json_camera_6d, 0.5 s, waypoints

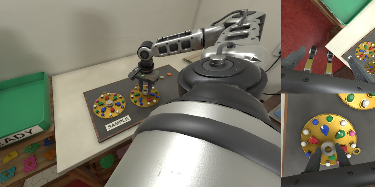R 24 -18 611, 1 71 71, -86 -35 36, 35. L -359 15 215, 0 71 71, 50 -61 61, 110. Base. Head -60 45. Camera 1251, 0 -71 -71
{"right": {"position": [0.024, -0.018, 0.611], "rotation": [-0.505, 0.611, -0.610, -0.863, -0.352, 0.362], "gripper": 0.035}, "left": {"position": [-0.359, 0.015, 0.215], "rotation": [-0.866, -0.355, 0.353, 0.501, -0.613, 0.611], "gripper": 0.110}, "base": [0.000, 0.000, 0.000], "head": [-1.047, 0.787]}

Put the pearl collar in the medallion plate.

{"right": {"position": [0.021, -0.013, 0.615], "rotation": [-0.505, 0.609, -0.611, -0.863, -0.354, 0.360], "gripper": 0.000}, "left": {"position": [-0.359, 0.015, 0.215], "rotation": [-0.866, -0.355, 0.353, 0.500, -0.613, 0.611], "gripper": 0.110}, "base": [0.000, 0.000, 0.000], "head": [-1.045, 0.787]}
